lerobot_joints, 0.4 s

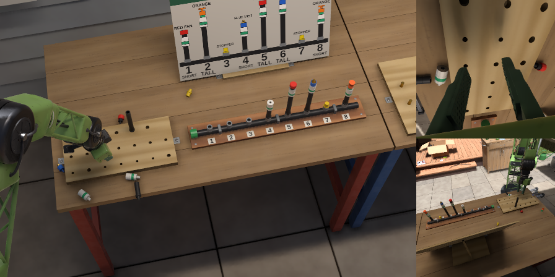R joints -5 39 116 -4 10 45, 829 71 78, 26 1 -96, 56 81 17, 43. Torso joints 641. Base. Camera 136 -607 1736, 45 21 -87, 40 -92 -1
{"j1.pos": -5.5, "j2.pos": 38.8, "j3.pos": 115.7, "j4.pos": -3.9, "j5.pos": 10.2, "j6.pos": 45.1, "grip.pos": 41, "t1.pos": 641.1, "forward.pos": 0.0, "left.pos": 0.0, "turn_left.pos": 0.0}

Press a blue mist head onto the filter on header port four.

{"j1.pos": -12.0, "j2.pos": 38.9, "j3.pos": 115.5, "j4.pos": -0.2, "j5.pos": 20.8, "j6.pos": 52.3, "grip.pos": 41, "t1.pos": 641.1, "forward.pos": 0.0, "left.pos": -0.1, "turn_left.pos": 0.0}
